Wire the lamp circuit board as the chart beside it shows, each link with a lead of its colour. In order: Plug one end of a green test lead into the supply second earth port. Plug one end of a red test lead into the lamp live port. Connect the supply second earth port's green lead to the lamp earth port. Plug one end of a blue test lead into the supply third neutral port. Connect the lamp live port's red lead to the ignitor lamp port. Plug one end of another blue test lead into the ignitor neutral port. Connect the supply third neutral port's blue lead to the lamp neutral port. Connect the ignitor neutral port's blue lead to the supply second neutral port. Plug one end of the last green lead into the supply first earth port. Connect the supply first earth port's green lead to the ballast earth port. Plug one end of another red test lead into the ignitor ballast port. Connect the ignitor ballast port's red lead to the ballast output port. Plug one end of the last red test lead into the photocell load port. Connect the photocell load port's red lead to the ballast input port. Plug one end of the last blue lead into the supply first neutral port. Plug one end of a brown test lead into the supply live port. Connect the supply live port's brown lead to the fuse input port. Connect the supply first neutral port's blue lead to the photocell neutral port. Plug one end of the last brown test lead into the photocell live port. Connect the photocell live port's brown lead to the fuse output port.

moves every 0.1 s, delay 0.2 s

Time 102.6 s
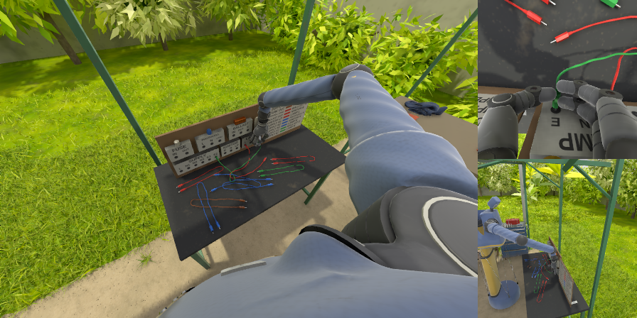C550 R541706462497600504414500449000t500487659i515507661m485511662e599562384 E477549

Rt500518488i500487491m500482490
Rt500520486i500486490m500481488
R498497500t500517489i500488492m500483491
R497496503
R496495505t500518488i500487491m500482490
R494496507t500520486i500486490m500480488
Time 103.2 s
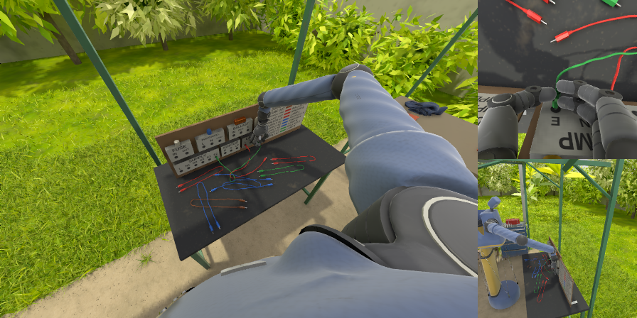C550 R541706462497600504414500449000t500486660i515507661m485511662e599562384 E477549

R494496507501500500500t500522485i500484489m500479487
Rt500523483i500483488m500478486
R497496503
R498497500
